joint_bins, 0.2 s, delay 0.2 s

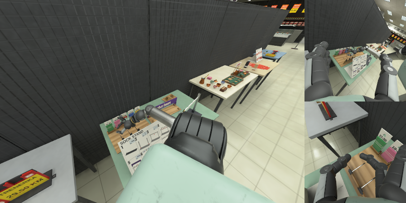R joints -3 39 8 89 -56 -5 117, 566 -354 209, 64 50 -59, 62 -78 1, 21, tips 0 -20 144, 23 102 129, 0 19 147, -23 102 129. L joints -27 132 -18 129 58 28 -156, 455 157 598, 29 -95 -7, -88 -30 38, 126, tips 0 76 145, 23 -74 147, 0 -74 147, -23 -74 147. Torso joints 905. Base. Head -60 40. Camera 96 -74 892, 38 -67 -64, -87 -50 0

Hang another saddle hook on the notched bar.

155 138 98 79 107 159 88 43 128 128 128 128 128 128 128 128 128 128 128 128 128 128 128 128 128 128 128 255 128 128 128 128 128 128 128 128 128 128 128 128 128 128 128 128 128 128
